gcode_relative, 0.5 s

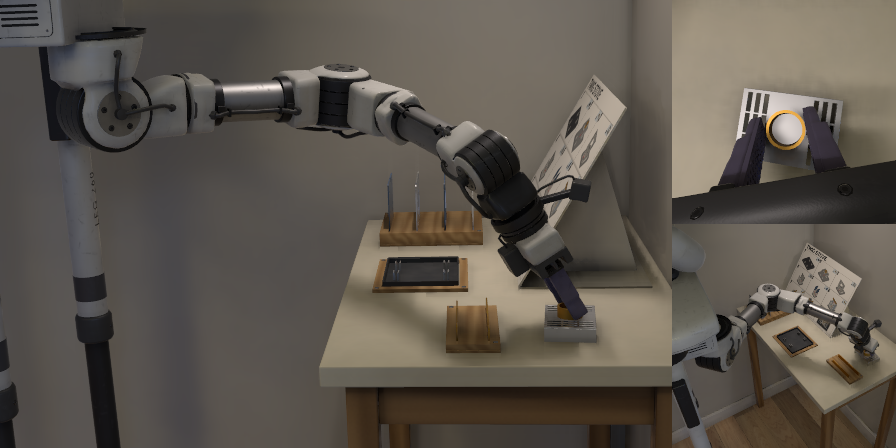R 863 13 37, 46 18 -87, 37 -93 0, 35. Base. Camera 893 -1410 495, -23 95 -24, 97 22 -5

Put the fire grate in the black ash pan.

G91 G1 X-1.9 Y2.6 Z17.4 A0.0 B0.0 C0.0 S21.6
